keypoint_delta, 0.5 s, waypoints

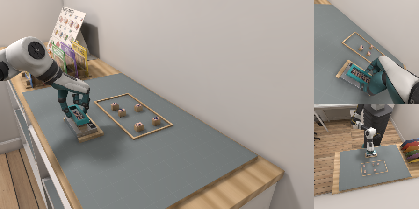R -236 366 674, -1 100 0, 83 1 55, 20, tips 15 22 125, 15 68 125, 7 45 63, -10 42 56, -22 42 51. Base. Camera 440, 1 45 89, 100 -2 0

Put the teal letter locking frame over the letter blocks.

R501513500511500509486500492t500509498i501491498m500500500r500500500l500500500 B500500500
